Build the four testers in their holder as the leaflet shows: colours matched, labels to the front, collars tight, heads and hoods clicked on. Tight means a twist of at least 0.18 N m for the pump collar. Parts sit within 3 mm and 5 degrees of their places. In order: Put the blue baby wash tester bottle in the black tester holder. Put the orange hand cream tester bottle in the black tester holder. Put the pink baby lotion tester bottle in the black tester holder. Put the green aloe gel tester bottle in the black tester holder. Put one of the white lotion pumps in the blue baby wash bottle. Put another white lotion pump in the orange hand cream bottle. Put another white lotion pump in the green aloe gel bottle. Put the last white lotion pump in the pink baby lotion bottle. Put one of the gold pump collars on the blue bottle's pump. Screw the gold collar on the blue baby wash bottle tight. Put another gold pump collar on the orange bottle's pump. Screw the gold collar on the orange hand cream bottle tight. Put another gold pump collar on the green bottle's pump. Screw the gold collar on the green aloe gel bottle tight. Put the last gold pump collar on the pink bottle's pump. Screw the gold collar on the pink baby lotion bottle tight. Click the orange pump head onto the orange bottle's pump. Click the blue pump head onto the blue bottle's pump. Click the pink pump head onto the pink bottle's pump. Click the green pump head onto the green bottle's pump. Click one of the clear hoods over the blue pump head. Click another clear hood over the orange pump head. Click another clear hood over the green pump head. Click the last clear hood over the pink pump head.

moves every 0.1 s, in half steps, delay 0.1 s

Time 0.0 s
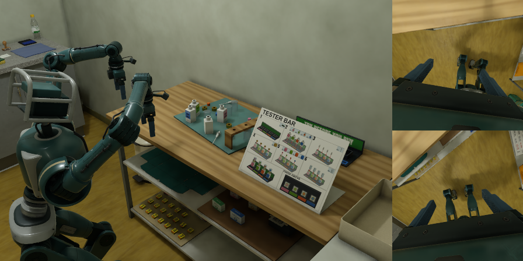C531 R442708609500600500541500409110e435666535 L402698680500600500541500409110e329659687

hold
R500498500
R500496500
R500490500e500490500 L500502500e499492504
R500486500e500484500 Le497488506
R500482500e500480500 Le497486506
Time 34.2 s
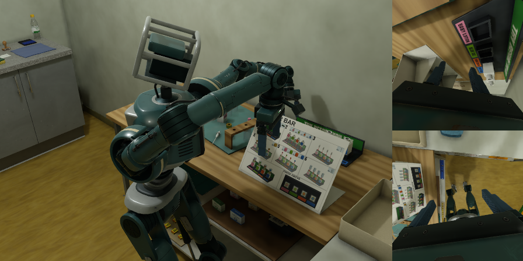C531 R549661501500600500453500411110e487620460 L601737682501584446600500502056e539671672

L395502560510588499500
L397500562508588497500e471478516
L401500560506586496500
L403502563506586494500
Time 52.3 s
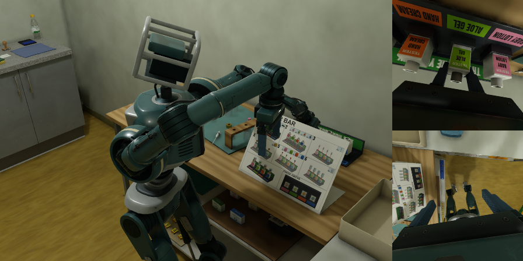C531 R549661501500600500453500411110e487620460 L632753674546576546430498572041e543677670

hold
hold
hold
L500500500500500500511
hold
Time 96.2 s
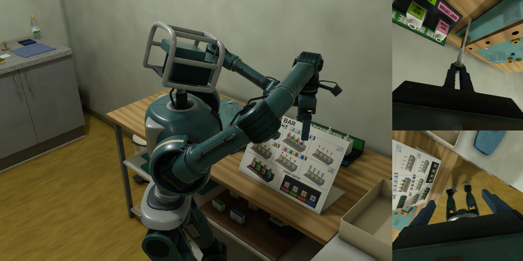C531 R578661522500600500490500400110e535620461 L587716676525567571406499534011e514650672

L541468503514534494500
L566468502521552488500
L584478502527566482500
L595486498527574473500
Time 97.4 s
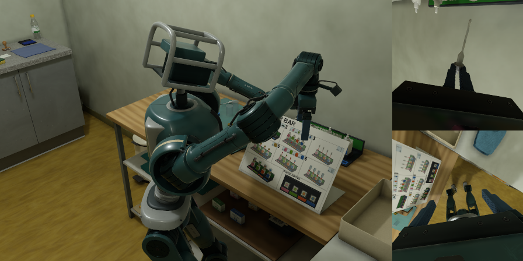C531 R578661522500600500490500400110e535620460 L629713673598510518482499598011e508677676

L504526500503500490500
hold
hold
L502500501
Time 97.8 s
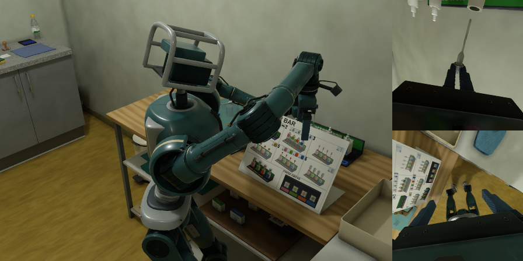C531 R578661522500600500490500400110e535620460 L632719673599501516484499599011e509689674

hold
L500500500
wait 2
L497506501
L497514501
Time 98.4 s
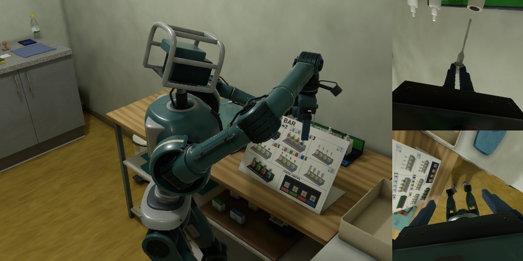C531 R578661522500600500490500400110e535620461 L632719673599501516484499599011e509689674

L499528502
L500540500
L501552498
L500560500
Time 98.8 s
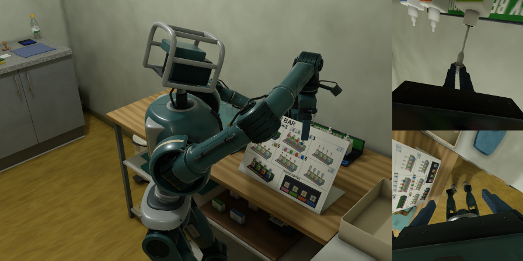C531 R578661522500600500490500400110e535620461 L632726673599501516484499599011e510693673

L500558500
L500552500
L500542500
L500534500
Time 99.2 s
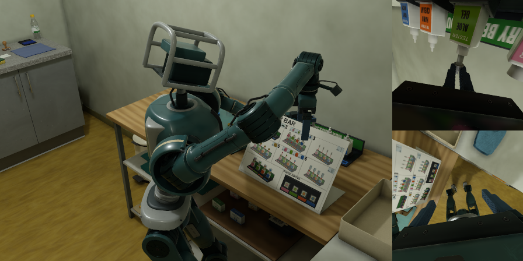C531 R578661522500600500490500400110e535620461 L632738673599501516484499599011e511702669

L500522500
L500512500
L500506500
hold
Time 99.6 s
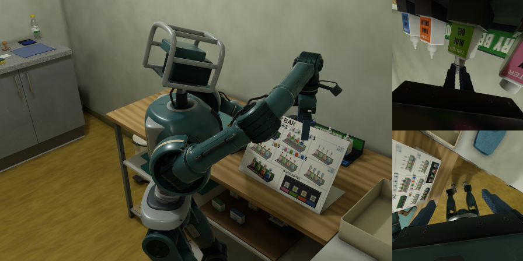C531 R578661522500600500490500400110e535620461 L632742673599501516484499599011e512706667

hold
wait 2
L498502499499500502500
L498504499501500503511
hold
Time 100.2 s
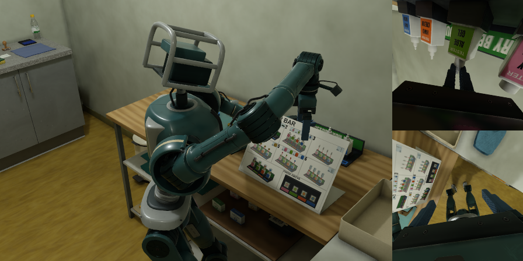C531 R578661522500600500490500400110e535620461 L632743673599502516484499599011e512706667

hold
hold
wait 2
Le505490503
Le514480507
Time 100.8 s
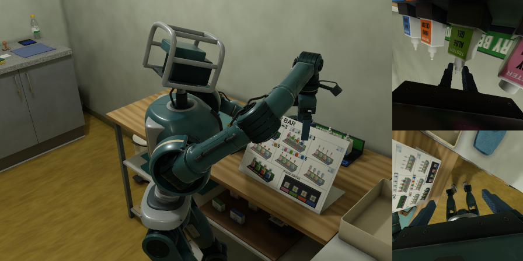C531 R578661522500600500490500400110e535620461 L632743673599502516484498599022e512706667

Le513474509
Le514476507
Le515476505
Le515478505
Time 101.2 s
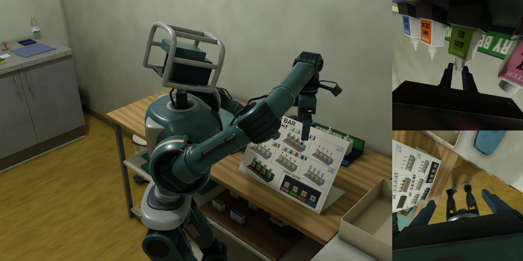C531 R578661522500600500490500400110e535620461 L632743672599502516484498599022e514701669

L499502502e513480504
Le514480503
Le514480503
Le513484502
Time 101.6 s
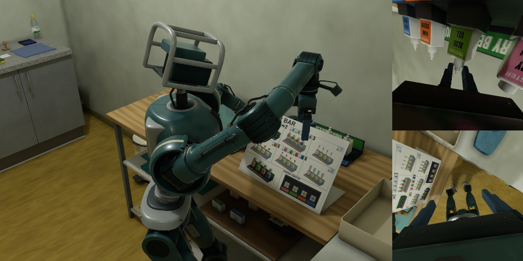C531 R578661522500600500490500400110e535620461 L632743673599502516484498599022e518696669

hold
hold
hold
hold
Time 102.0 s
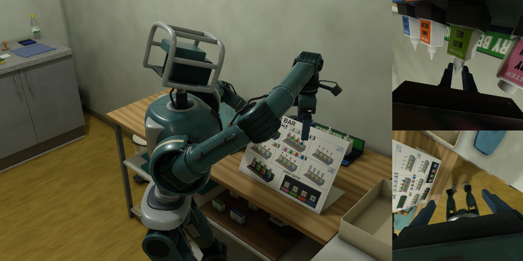C531 R578661522500600500490500400110e535620461 L632743673599502516484498599022e519694670

L501482498
L497460501499500502505
L482444513498500504500
L459444529497498510500
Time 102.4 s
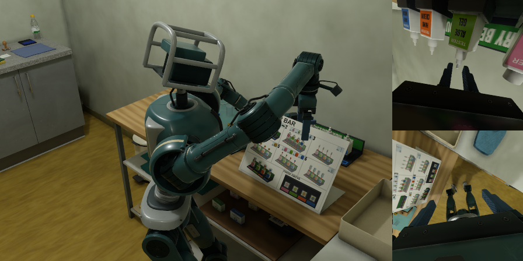C531 R578661522500600500490500400110e535620461 L631737673599503516484499599027e518691671

L427458553497496519500
L398474574495494524500
L385492583494490526500
L384504585493488528500e437414500
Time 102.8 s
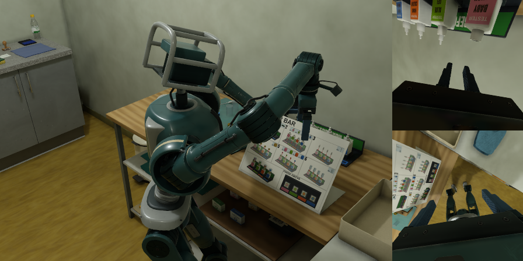C531 R578661522500600500490500400110e536620461 L614729686596518520480499598027e505673676

L390512581494490526500
L399518573494492521500
L425528552495494515500
L454528535497494510500
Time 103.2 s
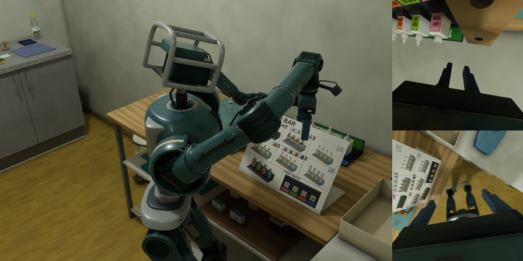C531 R578661522500600500490500400110e535620461 L591732703590535525473499596027e494657676

L478520518
hold
hold
hold
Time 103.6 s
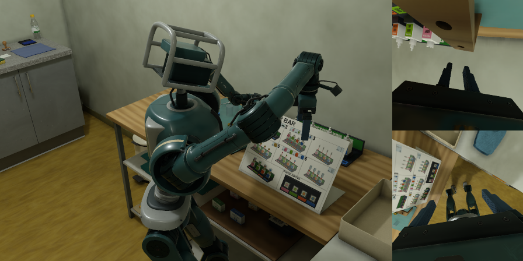C531 R578661522500600500490500400110e535620461 L587735706589538527471499596027e493656676

B497502499
B490507494
B481514488
B471521482
B463526478
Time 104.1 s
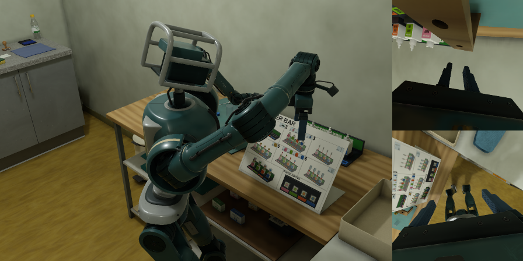C531 R574662523500600500488500401110e530620463 L586735707589538525473499596027e492656679

B458531474
B455533472
B454534471
B454534471
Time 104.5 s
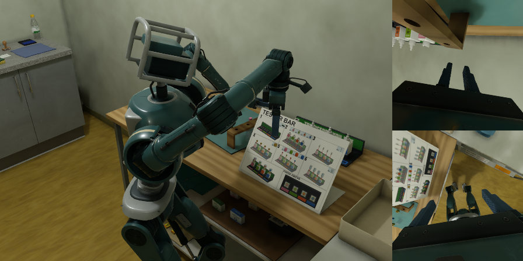C531 R558661530500600500482500402110e508620474 L582735713590538520479499598027e486656692

B458531473
B464526477
B471521482
B480515488
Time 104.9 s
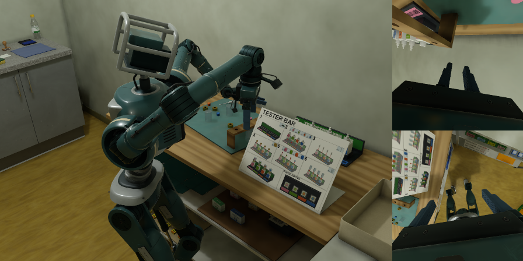C531 R537661540501600500473500404110e485620487 L578735721592538511489499599027e481656706

B490507494
B494503496
B488505493
B476511487
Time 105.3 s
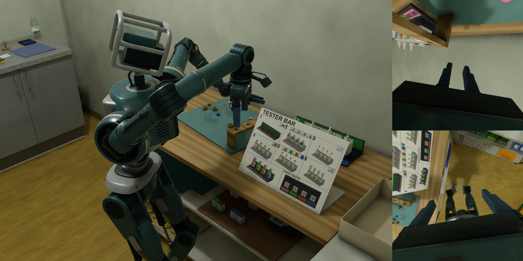C531 R532661544500600500470500404110e478620492 L577735723592538509491499600027e480656711

B463517481
B454522476
B447525473
B444527471
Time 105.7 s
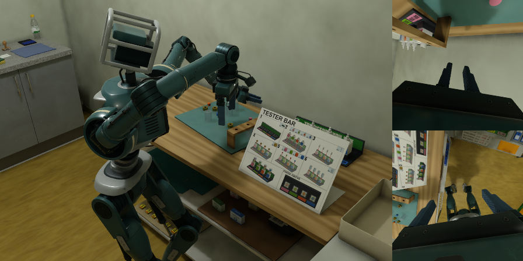C531 R518661549500600500465500406110e462620500 L573735725592538504496499600027e475656719

B445527470
B448525472
B453522475
B462518479
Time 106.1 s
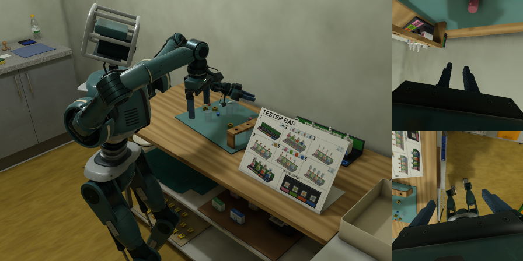C531 R495661561500600500457500410110e435620517 L566735732592538496505499600027e467656734

B472514485
B484508492
hold
hold
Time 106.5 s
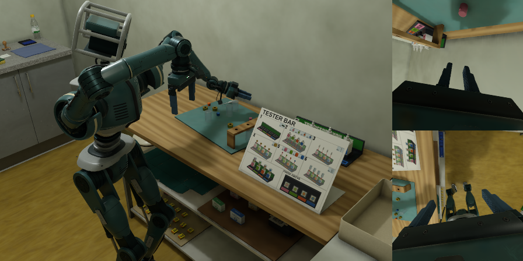C531 R483661568501600500453500412110e421620527 L562735736592538491510499599027e464656742

L487502519500500504500 B500500500
L468504548500500506500
L450506577501494512500
L439512594501488518500
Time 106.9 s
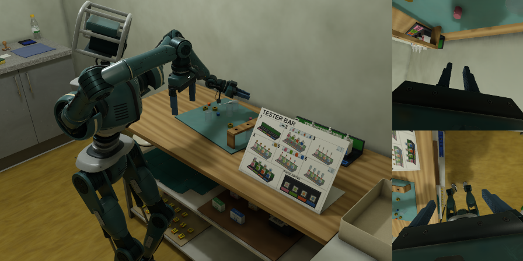C531 R484662567500600500453500412110e421620527 L560736738591540491510499599027e463654742

L432518605500482522500
L428524611500478524500
L426536613498476524500
L430548605498476524500
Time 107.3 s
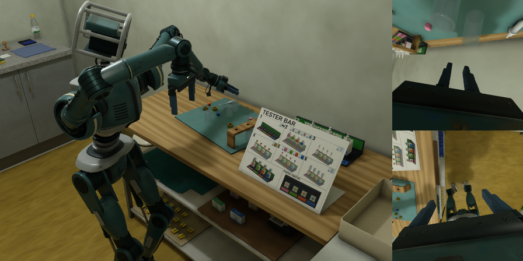C531 R483661568500600500453500412110e421620528 L545739763584554502498499600027e460648742

L444564586498478522500
L457572565497482518500
L473566536497488512500
L489552517500492506500
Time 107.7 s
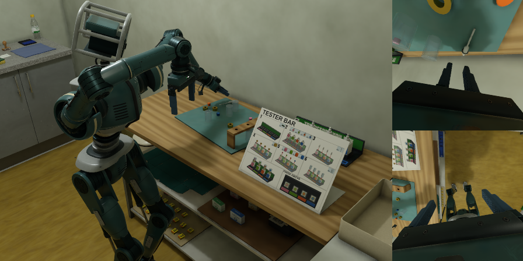C531 R483661568500600500453500412110e421620528 L533750781574565513484499599027e465653742

L498528504
L500510500
hold
hold
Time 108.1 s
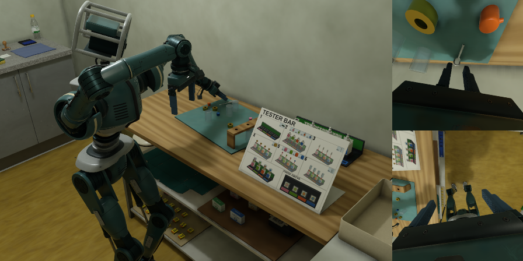C531 R483661568500600500453500412110e421620528 L531759784571568516479499598027e467659742

hold
L514516503500500502500
L528532506500500504500
L529532508
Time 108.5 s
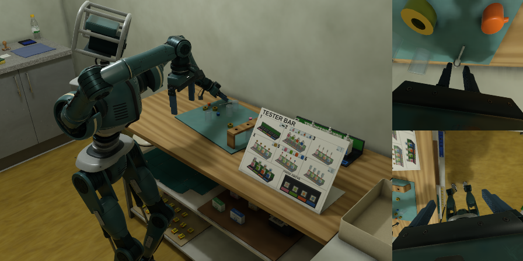C531 R483661568500600500453500412110e421620528 L533761785570569516479499598027e468660742

L522522508
L514514505
L510510503
hold
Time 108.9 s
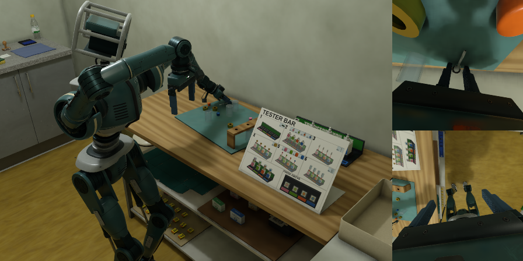C531 R483661568500600500453500412110e421620528 L537766786570570516479499598027e471667741

hold
hold
L500500500498500500473
hold
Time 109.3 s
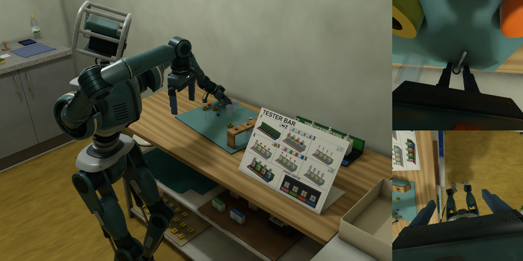C531 R483661568500600500453500412110e421620528 L537766786570570516479499598026e471668741

L500500500500500500500
hold
hold
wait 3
L500480500
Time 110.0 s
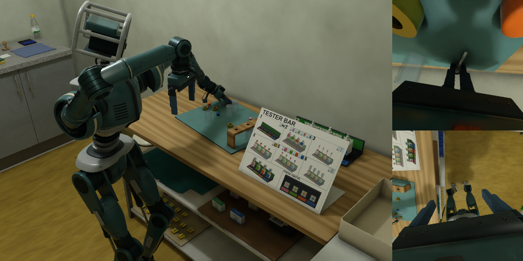C531 R483661568500600500453500412110e421620528 L537766786570570516479499598012e471668741

L498460498
L483448485500508500500
L464448469500520500500
L434460447500532500500e466438502
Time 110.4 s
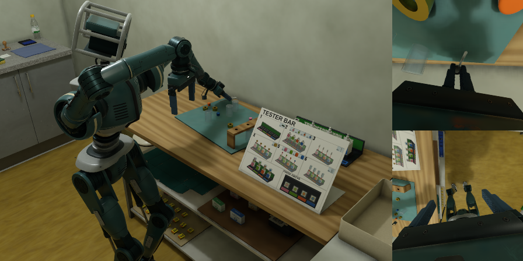C531 R483661568500600500453500412110e421620528 L536759785570570515481499598012e468661741

L407478425500542500500
L394494414498550500500
L390504412498554502500
L386512410498556502500
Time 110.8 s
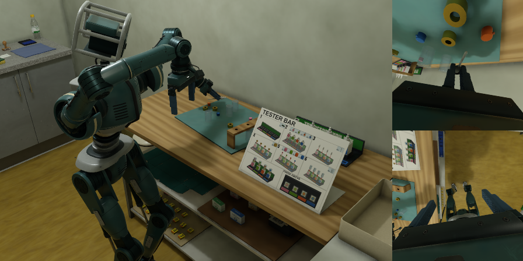C531 R483661568500600500453500412110e421620528 L518753771571570494510499600012e462649741

L388514412500554502500
L397518423500548500500e498508504
L410522433498538500500e500518506
L433528449498528502500
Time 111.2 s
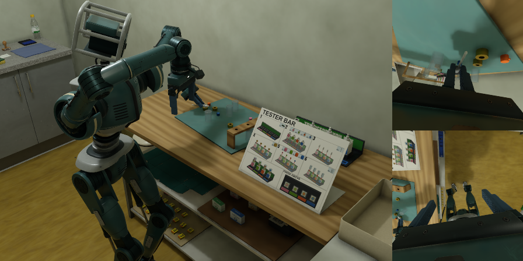C531 R483661568500600500453500412110e421620528 L494756753563571468546499589012e461648741

L456528469500518502500
L479518484
L494508496
hold
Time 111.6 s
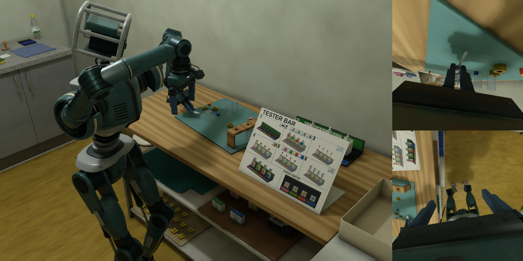C531 R483661568500600500453500412110e421620528 L483761746557571459558500581012e462652742

hold
L500512500
L500524500
L500524500
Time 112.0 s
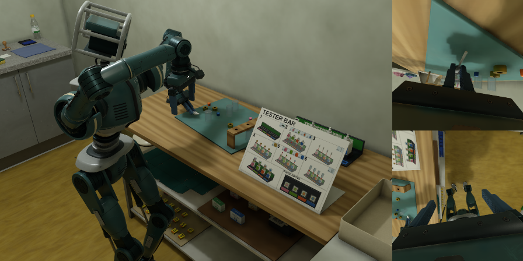C531 R483661568500600500453500412110e421620528 L483762746557571458558500581012e463653742

L500516500
L500510500
L500506502500500498515e512510497
hold
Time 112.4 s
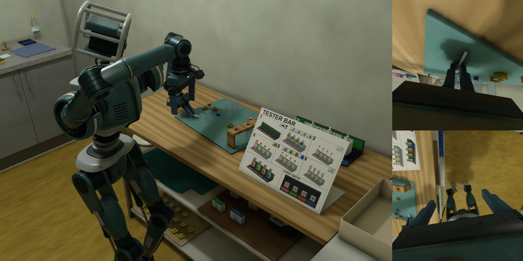C531 R483661568500600500453500412110e421620528 L483766746557571458558500581012e464657743

hold
hold
hold
hold
L492490505
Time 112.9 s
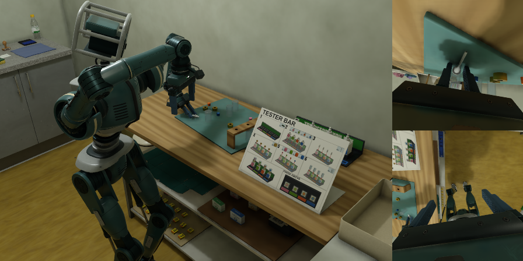C531 R483661568500600500453500412110e421620528 L483766746558570458559500581027e466659742

L481478513
L473468518
L468462522500500502500
L464460533507500513500
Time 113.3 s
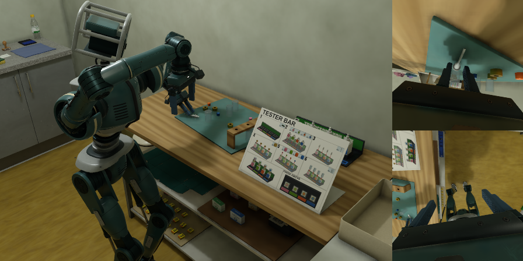C531 R483661568500600500453500412110e421620528 L481763748558570458558500581027e465656742

L457460547516500523500
L441460566525502538500
L428460583533502548500
L428462583533500548500
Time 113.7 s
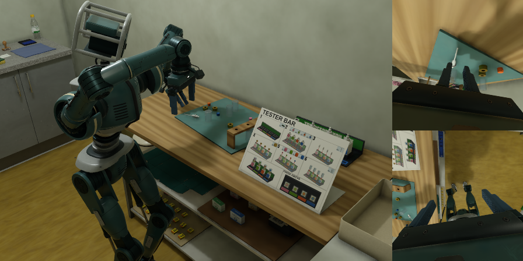C531 R483661568500600500453500412110e421620528 L470753759545583467559500581027e464645739

L437468574527500540500
L452476555520500527500
L467482540513500517500
L482492521505500508500
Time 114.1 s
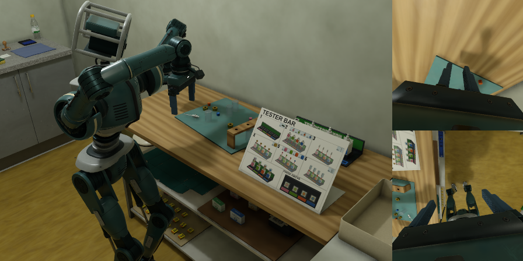C531 R483661568500600500453500412110e421620528 L456746775518598487559500581027e469639734

hold
hold
L500500500
hold
B505499500
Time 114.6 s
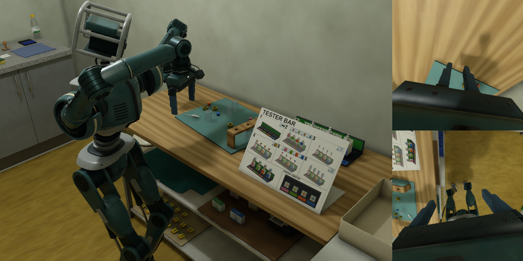C531 R483661568500600500453500412110e421620528 L454744778514598489559500581027e470639734

B513496500
B523493500
B533490500
B542487501
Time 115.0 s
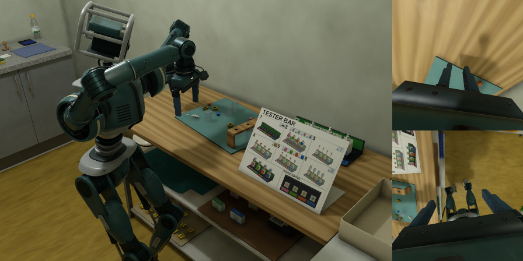C531 R488661563501600500453500412110e424620524 L459745773514598489559500581027e474639730

B548485501
B554483501
B559482500
B562481500
